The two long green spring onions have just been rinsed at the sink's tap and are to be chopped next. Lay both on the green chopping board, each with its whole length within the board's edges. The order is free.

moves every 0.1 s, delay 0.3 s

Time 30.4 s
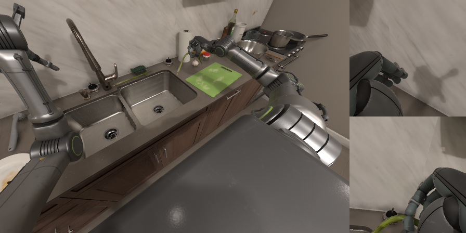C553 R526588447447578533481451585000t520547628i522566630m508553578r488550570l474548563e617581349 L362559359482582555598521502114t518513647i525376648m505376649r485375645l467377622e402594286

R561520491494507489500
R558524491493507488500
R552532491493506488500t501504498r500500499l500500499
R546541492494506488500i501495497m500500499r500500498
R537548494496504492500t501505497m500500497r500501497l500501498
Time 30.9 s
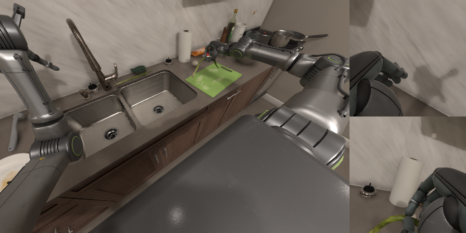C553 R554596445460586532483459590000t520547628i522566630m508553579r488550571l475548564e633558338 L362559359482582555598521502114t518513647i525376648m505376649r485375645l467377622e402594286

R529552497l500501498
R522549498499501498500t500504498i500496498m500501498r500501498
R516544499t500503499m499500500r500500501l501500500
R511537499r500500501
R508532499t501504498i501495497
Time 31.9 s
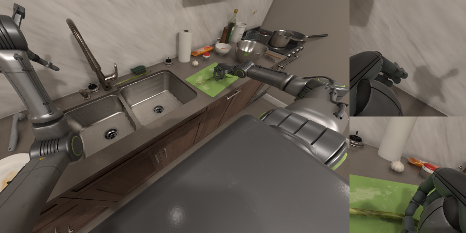C553 R576631443473592527484468593000t521547628i522566630m507553576r488551568l474549562e636574330 L362559359482582555598521502114t518513647i525376648m505376649r485375645l467377622e402594286

Rm500500502
hold
hold
hold
hold
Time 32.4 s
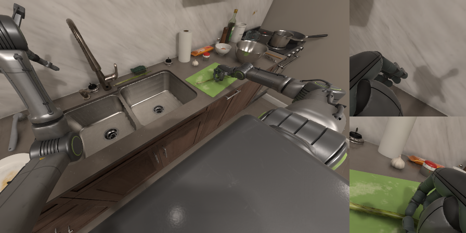C553 R576633443473592528484468593000t521547628i522566631m507553579r488550570l475548564e636577330 L362559359481582555598521502114t518513647i525376648m505376649r485375645l467377622e402594286

hold
R499497498
hold
hold
hold
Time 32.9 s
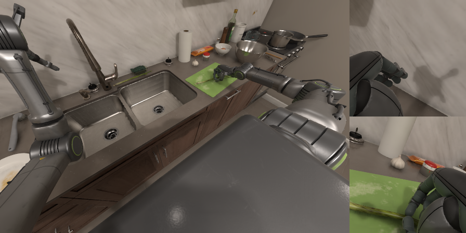C553 R576633443473592527484468593000t521547628i522566631m507553579r488549571l475548564e636577330 L362559359482582555598521502114t518513647i525376648m505376649r485375645l467377622e402594286

Ri500497498
Rt500500499i500499498m500500502r500499502l500500502
Rt500495500i500503499m500499506r500499505
Rt500492500i499506499m500500505r500500505l501497504
Rm500501505r500501504l501498504
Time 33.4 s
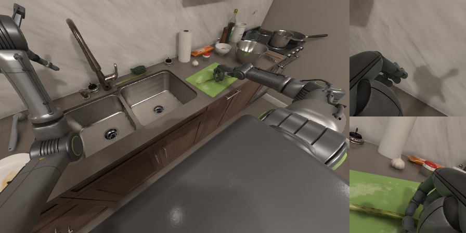C553 R576633443473592527484468593000t521547628i522567631m507553579r488549571l475548564e636577330 L362559359482582555598521502114t518513647i525376648m505376649r485375645l467377622e402594286

Rm500500503r500500502
Ri500501500m500500503r500500502l500500502
Rr500499502
Rt500499500i500501500m500500502l500501501
R500492498t500497500i499503500l500501501
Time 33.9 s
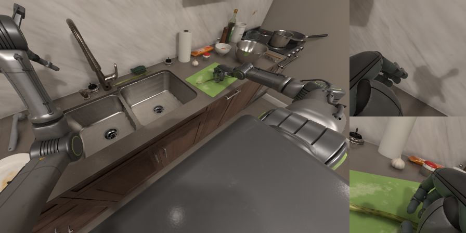C553 R576633443473592528484468593006t521539628i521573630m507552586r488549577l475546569e636577330 L362559359482582555598521502114t518513647i525376648m505376649r485375645l467377622e402594286

R499485498
R496474498501499502500
R492466498501499503500
R481461499503497507500
R470459500504496511500
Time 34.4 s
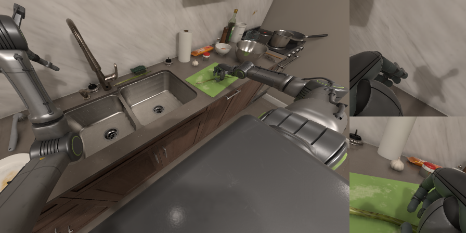C553 R576630443473592528484467593010t520536628i521576630m507552589r488548579l475547571e636575330 L362559359481582555598521502114t518513647i525376648m505376649r485375645l467377622e401594286

R457462500505494513500
R449467499505494514500
R442473498504494512500
R439478497503493511500
R436482497503493509500
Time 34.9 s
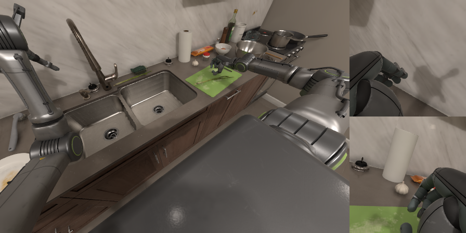C553 R564615444460587530484461591010t520536628i521576630m507552589r488548579l475547571e637566333 L362559359481582555598521502114t518513647i525376648m505376649r485375645l467377622e402594287

R435486496502493508500
R434489496501494507500
R434490496501494506500
R434492496500494505500
R434493496500494504500
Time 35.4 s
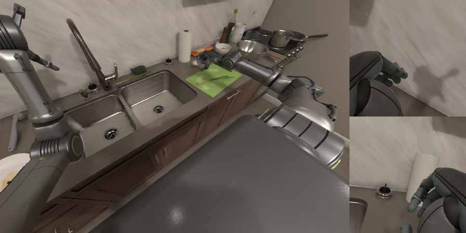C553 R538607444445579528481455587010t520536628i521576630m507552589r488548579l475547571e628580339 L362559359481582555598521502114t518513647i525376648m505376649r485375645l467377622e402594286

R434495496500494503500
R433497496500494503500
R433498496499494502500
R433498496498495501500
R433499496498495499500
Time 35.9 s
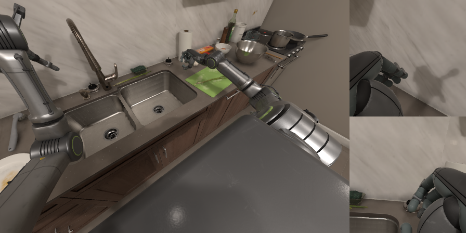C553 R509604443438575523476454586010t520536628i521576630m507552589r488548579l475547571e608598348 L362559359481582555598521502114t518513647i525376648m505376649r485375645l467377622e402594286

R433500496498495499500
R433501495498495498500
R433503496498495497500
R433504496498495496500
R433505496498495496500
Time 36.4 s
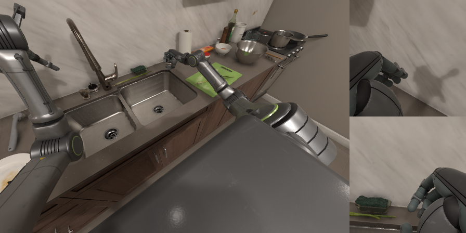C553 R481605442436575516470456585010t520536628i521576630m507552589r488548579l475547571e581611355 L362559359481582555598521502114t518513647i525376648m505376649r485375645l467377622e402594286

R433507496498495494500
R433508496498495493500
R433510496497495492500
R434513496497495491500
R435517497497495488500
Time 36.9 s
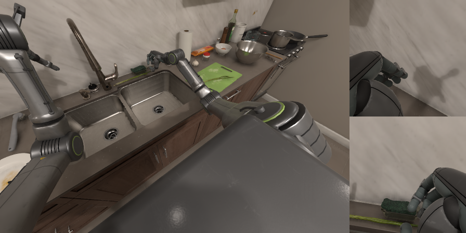C553 R452608441440579508461462584010t520536628i521576630m507552589r488548579l475547571e551614359 L362559359481582555598521502114t518513647i525376648m505376649r485375645l467377622e403594286

R436520497497495486500
R441523497497496485500
R448525498498497484500
R458527499499497487500
R467526499499498490500
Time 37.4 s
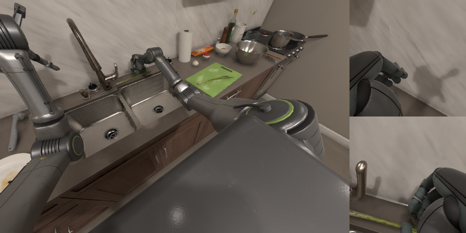C553 R425616440453588499448474582010t520536628i521576630m507552589r488548579l475547571e521606360 L363559359481582555598521502114t518513647i525376648m505376649r485375645l467377622e403594287

R478523500
R486518500
R494511500
hold
hold
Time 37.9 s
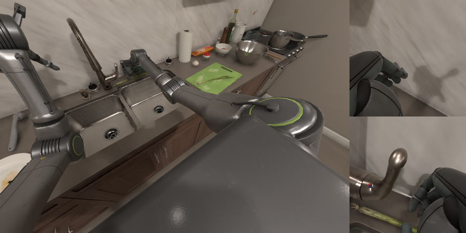C553 R409628440467594494442485580010t520536628i521576630m507552589r488548579l475547571e500592360 L363559359481582555598521502114t518513647i525376648m505376649r485375645l467377622e403594287

hold
hold
hold
hold
hold
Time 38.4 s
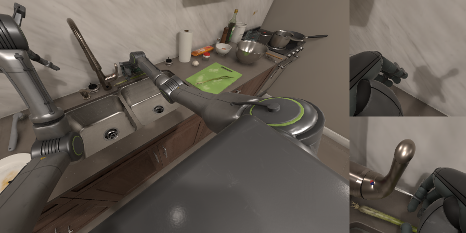C553 R408630441467594495442485580010t520536628i521576630m507552589r488548579l475547571e498591359 L363559359482582555598521502114t518513647i525376648m505376649r485375645l467377622e403594287

hold
R501499499
hold
hold
R501498498
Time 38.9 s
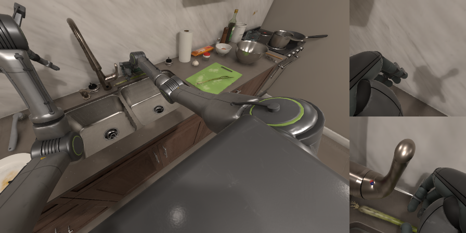C553 R408630441467594495442484580010t520536628i521576630m507552589r488548579l475547571e498591359 L363559359482582555598521502114t518513647i525376648m505376649r485375645l467377622e403594287

hold
hold
R501499497
R499501497
R497502497
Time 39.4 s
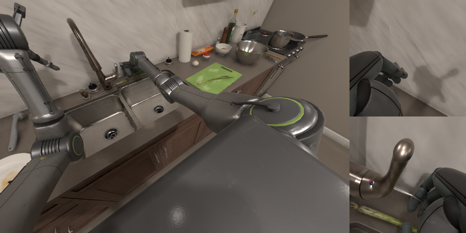C553 R408630441467594495442484580010t520536628i521576630m507552589r488548579l475547571e498591359 L363559359482582555598521502114t518513647i525376648m505376649r485375645l467377622e403594287

R496503497
R496503497
R496504497
R496504498501500500500
R497504498
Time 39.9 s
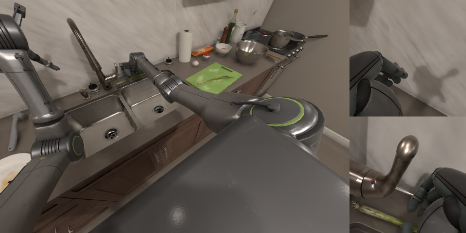C553 R407631441467594495442485580010t520536628i521576630m507552589r488548579l475547571e497590359 L363559359482582555598521502114t518513647i525376648m505376649r485375645l467377622e403594287

R499504497
R500504497
R501505497
R501505498
R501505498
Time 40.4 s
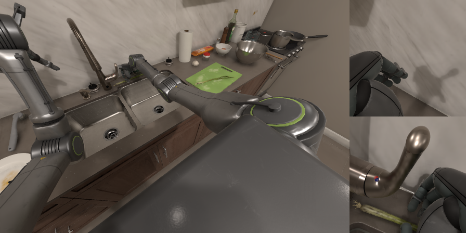C553 R406634441467594495442484580010t520536628i521576630m507552589r488548579l475547571e496589358 L363559359482582555598521502114t518513647i525376648m505376649r485375645l467377622e403594287

R501505497
R501505497
R502505497
R502498497
hold
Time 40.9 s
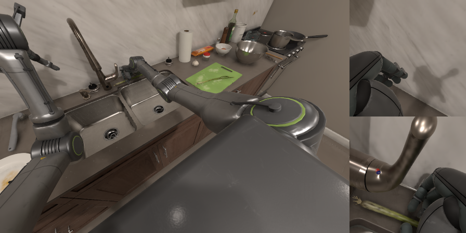C553 R405637441467594495442484580010t520536628i521576630m507552589r488548579l475547571e495589358 L363559359482582555598521502114t518513647i525376648m505376649r485375645l467377622e403594287

hold
hold
hold
hold
R501499497
